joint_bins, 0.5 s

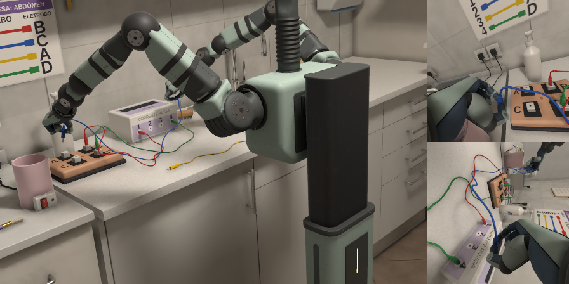R joints 137 8 29 90 0 -8 -86, 626 -26 147, 59 -12 -80, 18 98 -2, 2, tips 15 28 90, 15 48 91, 6 38 53, -9 36 46. L joints 158 29 -27 99 -16 -7 6, 558 437 162, 31 -35 -88, -85 -51 -9, 2, tips 14 -28 91, 15 -48 92, 6 -38 53, -8 -36 46. Torso joints 721. Base. Camera -864 1077 614, 72 -62 -33, -67 -74 -8

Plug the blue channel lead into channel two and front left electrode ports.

115 125 131 98 108 94 112 0 128 128 128 128 128 128 128 128 128 128 128 128 134 137 133 122 135 118 161 0 128 128 128 128 128 128 128 128 128 128 128 128 128 128 128 128
